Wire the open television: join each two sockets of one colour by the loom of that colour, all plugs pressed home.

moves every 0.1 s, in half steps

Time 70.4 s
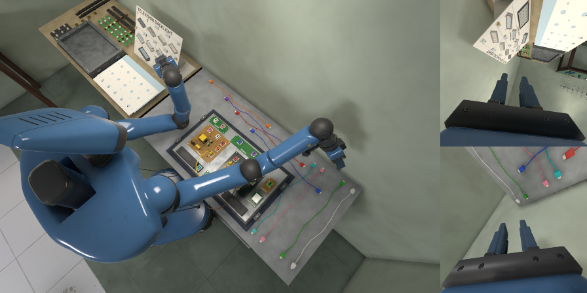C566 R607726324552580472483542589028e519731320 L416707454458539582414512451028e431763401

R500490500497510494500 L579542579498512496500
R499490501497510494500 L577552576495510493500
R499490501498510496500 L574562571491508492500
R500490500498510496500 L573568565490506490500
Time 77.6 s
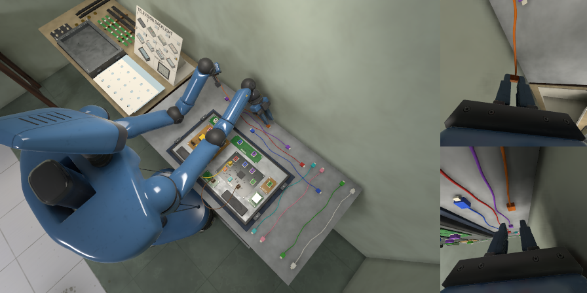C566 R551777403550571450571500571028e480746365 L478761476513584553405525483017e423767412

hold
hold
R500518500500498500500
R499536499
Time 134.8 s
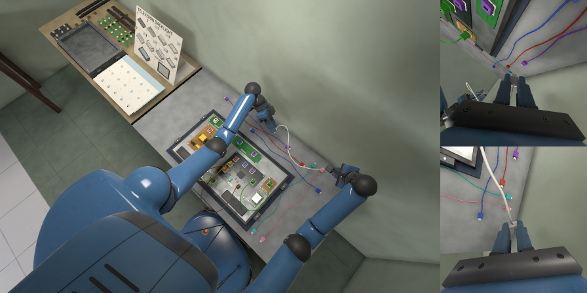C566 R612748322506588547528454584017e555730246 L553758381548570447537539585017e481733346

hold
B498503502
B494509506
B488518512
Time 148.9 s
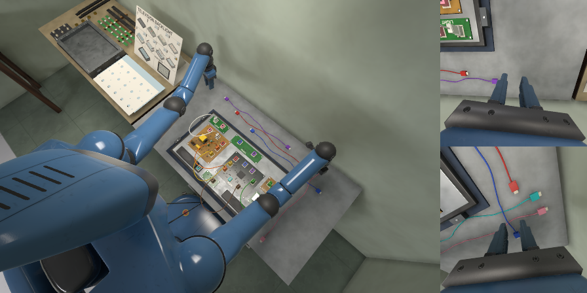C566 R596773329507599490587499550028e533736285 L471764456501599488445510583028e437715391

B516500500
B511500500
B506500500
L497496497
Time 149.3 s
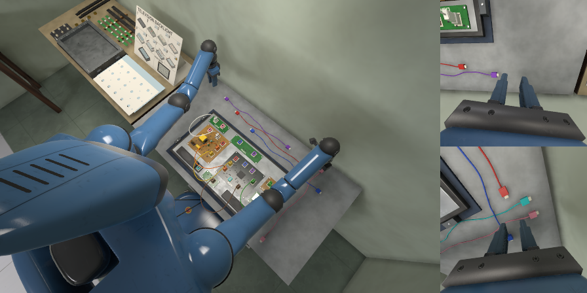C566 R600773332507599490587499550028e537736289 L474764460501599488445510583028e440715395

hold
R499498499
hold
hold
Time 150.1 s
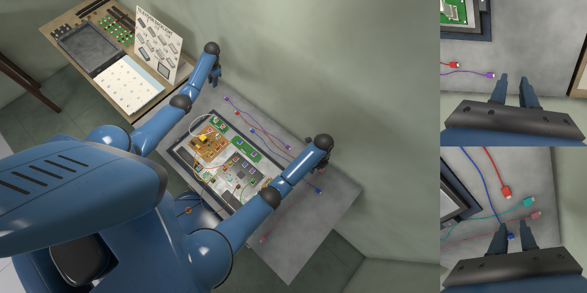C566 R598775333512597478586501552028e534735292 L474766460491599494436500577028e443716393

R475508518467490480500 L496528496520470529500
R477506522465486479500 L494528492522468532500
R481504526469484477500 L494524486525466532500
R484502529474480476500 L494522483528466529500
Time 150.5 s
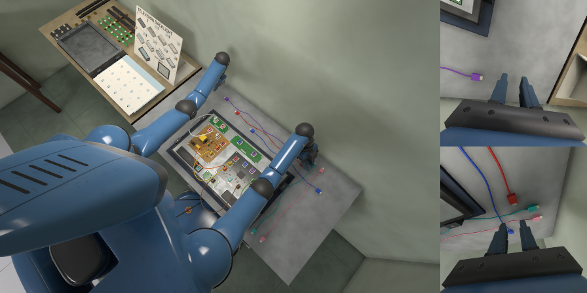C566 R593776338529586458580502559028e527734300 L473772459469595505423472557028e449720388

R485502527477480478500 L494520483528470526500
R488502525479482481500 L497516483523476522500
R491502522487486485500 L499510486518482516500
R492500514491490489500 L498506490513488509500
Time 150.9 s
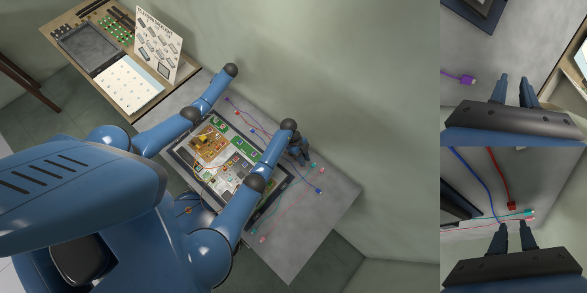C566 R590777344547573451572500569028e520734305 L472776455452587514420450534028e453724383

L500502494507494504500
R499500501
hold
hold
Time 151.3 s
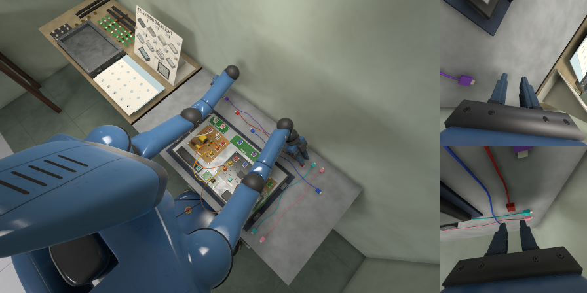C566 R590777345550571450570500571028e519734305 L472776455450585515420448531028e453725382

hold
R500516500
R499534501
R499538501
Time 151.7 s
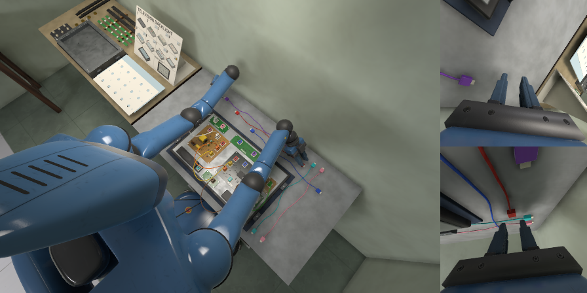C566 R590781345550571450571500571028e519733306 L472776455450585515420448531028e453725382

R499534501
R499528501
R500520500501500499500
R500512500
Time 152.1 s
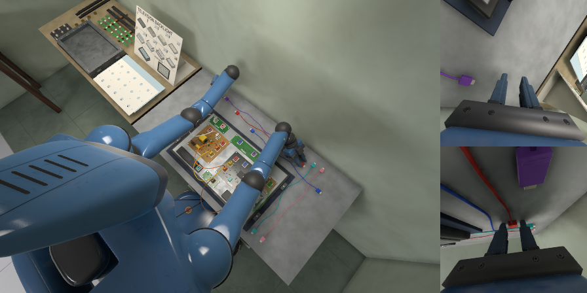C566 R590787345550571450571500571028e520732307 L472776455450585515420448531028e453725382

R500506500
hold
hold
R500502500500500500472
hold
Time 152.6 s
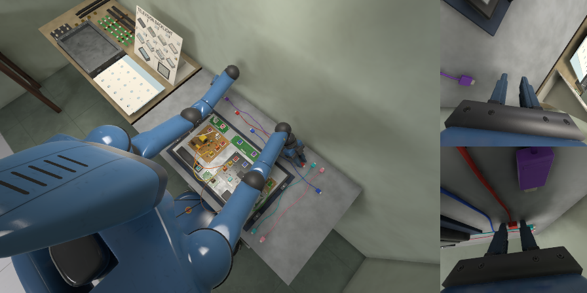C566 R590788345550571450571500571028e520731307 L472776454450585515420448531028e453725382

hold
hold
L500500500
hold
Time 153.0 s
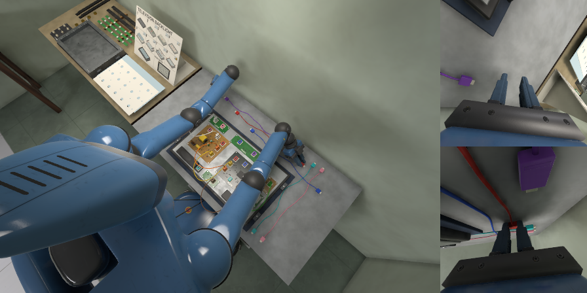C566 R590788345550571450571500571017e520731307 L472776454450585515420448531028e453725382

hold
hold
R500486503 L508500494506494503500
R496470504 L515500487516488504500
R492458503497500500500 L523500478523482505500
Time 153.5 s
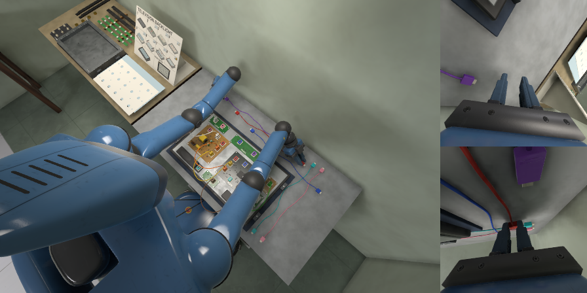C566 R589785346550571450571500571017e519732307 L474776453448584518420445524028e454726380

R487456502493500502500 L529500472528476505500
R482462502490500502500 L535500465533472503500
R479474502486500503500 L540500463534470502500
R480486501483498503500 L542500460537468499500
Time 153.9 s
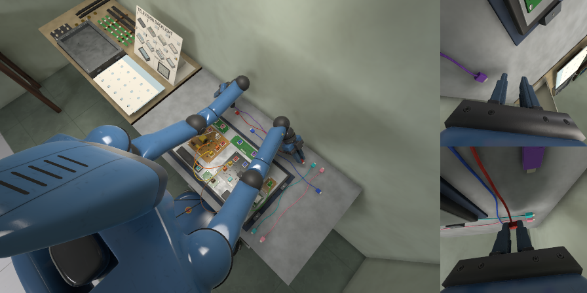C566 R586777346549568445570506571017e518730309 L481776446442577525419441494028e459728374

R485492502483496506500 L545498457537468496500
R489498500488492510500 L545500454535470492500
R494498503493490513500 L544498456536472487500
R497498503498488514500 L547500459536474484500
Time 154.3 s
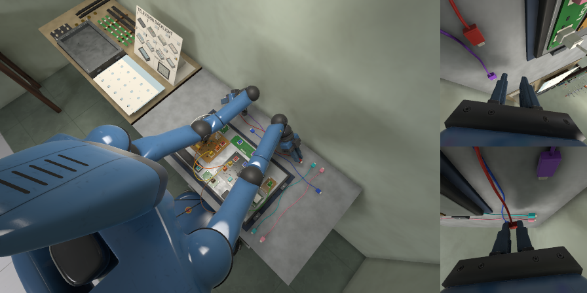C566 R583776347548566442565518574017e518727311 L491776436440573533421453460028e464731366

R500494506499486516500 L548500463536476482500
R502494504502484518500 L548500468536478479500
R503492506506484520500 L549502474535480477500
R503490506508486518500 L544502478532482478500
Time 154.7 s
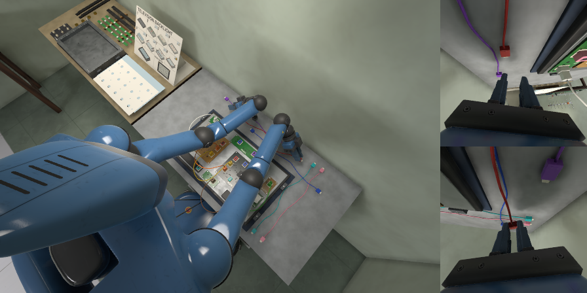C566 R583775348545573449553524581017e518731308 L502777429445572543425479438028e468732360

R503490506506486517500 L537500480526486481500
R502492504506488514500 L526500486519490485500
R500494503506492508500 L518500492512492490500
R501496501 L510500495508496494500
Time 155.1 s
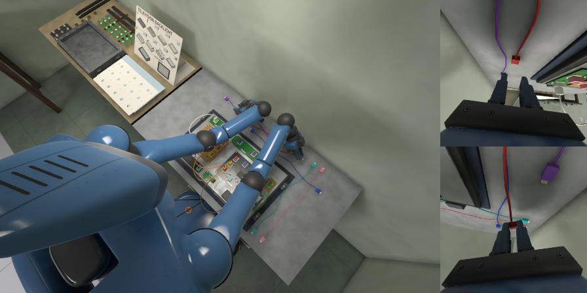C566 R584773349541580456544525587017e519733306 L508777426449571549429498429028e469733356

L504500498503500497500
R500498500500500500500 L500500500
hold
hold
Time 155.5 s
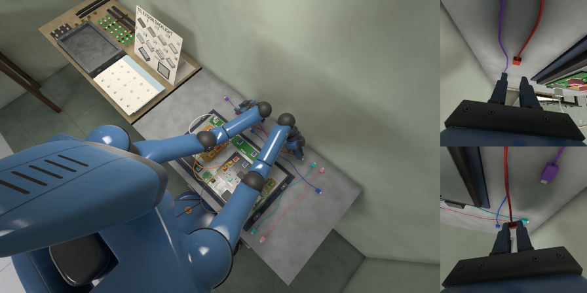C566 R584773349541580457543525587017e519733306 L509777426450571550429500429028e469733356

L496518499
L494536497500498500500
L494540497
L499534499
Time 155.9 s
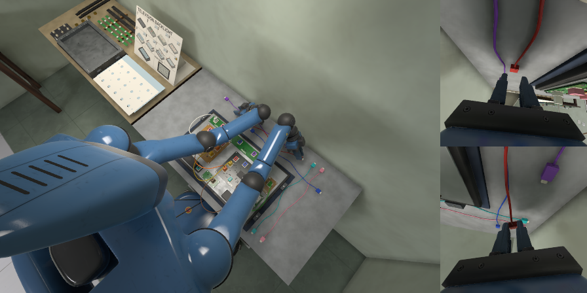C566 R584773349541580457543525587017e519733306 L508783426449571549430500428028e469734356

L499528499
L499520499500500500500
L500512500
hold
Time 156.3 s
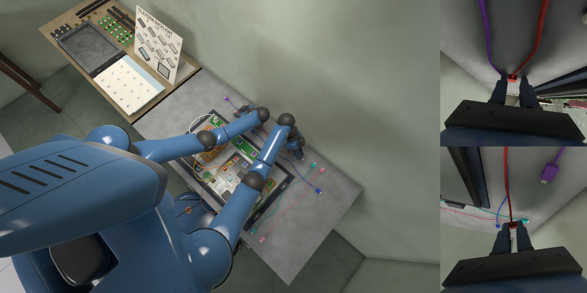C566 R584773349541580457543525587017e519733306 L507788425449571549430500428027e470733356

L500502500500500500500
hold
L500502500500500500472
hold
hold
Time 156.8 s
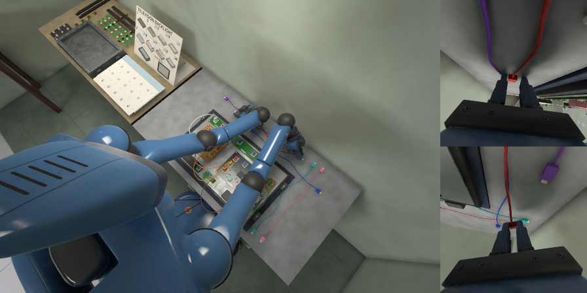C566 R584773349541580457543525587017e519733306 L508788425449570549430500428028e470732356

hold
hold
hold
hold
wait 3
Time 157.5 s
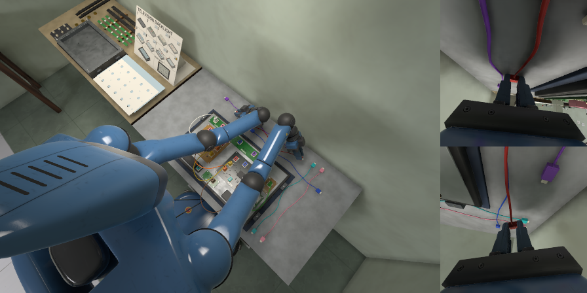C566 R584773349541580457543525587017e519733306 L508788425449570549430500428017e470732356

R500490506505494507500 L503482500
R500480511510490512500 L508460500
R499470513513486515500 L510434498499500499500
R501464514516482515500 L508418494500500497500
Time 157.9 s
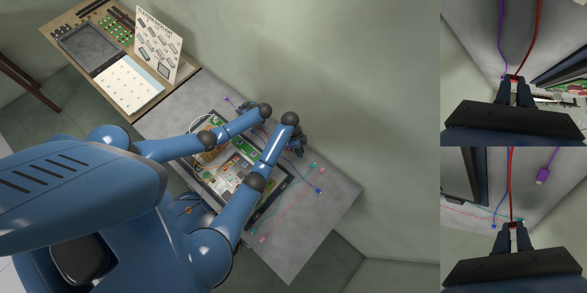C566 R584768352537587467533521592017e520733305 L509777425450571549430500428017e470733356

R503464514518484513500 L504418493500502497500
R502468513515486511500 L501426493500502497500
R500476511512488508500 L500442494497500497500
R502482507509492505500 L500460494499500499500
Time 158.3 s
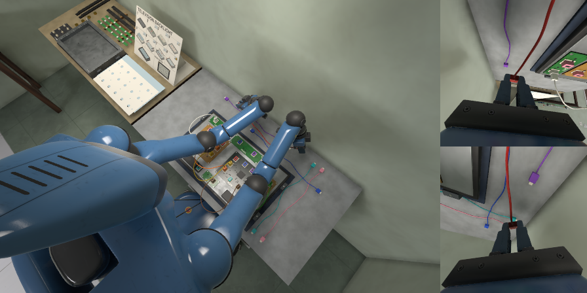C566 R585762354533592480522513597017e522733304 L510763424452573549429501429017e470733355

L500480497
R500496500
hold
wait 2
R500496500 L500496500
